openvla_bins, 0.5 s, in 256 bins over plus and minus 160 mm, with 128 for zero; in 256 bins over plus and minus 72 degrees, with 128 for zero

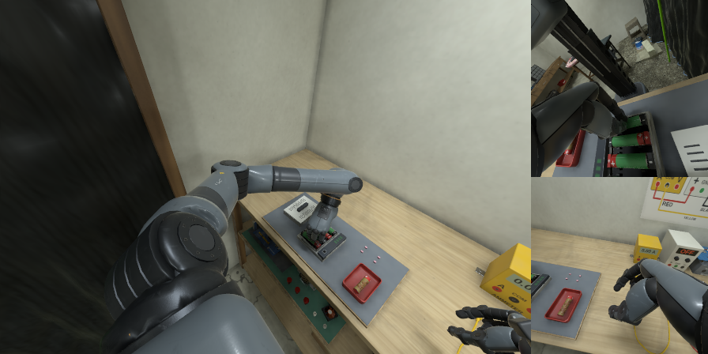R 386 290 382, -29 45 84, 88 -22 42, 16, tips 17 24 123, 25 69 125, 6 44 75, -13 40 67. L 166 208 693, -1 78 63, 52 -53 67, 0, tips 16 -40 123, 24 -50 125, 6 -44 68, -13 -41 61. Base. Camera 655, 0 -78 -62

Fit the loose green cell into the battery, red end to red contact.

128 128 128 128 128 128 41 128 128 128 128 128 128 128 128 128 128 128 128 128 129 129 128 128 129 0 128 126 127 127 130 127 128 128 130 128 128 129 128 128 128
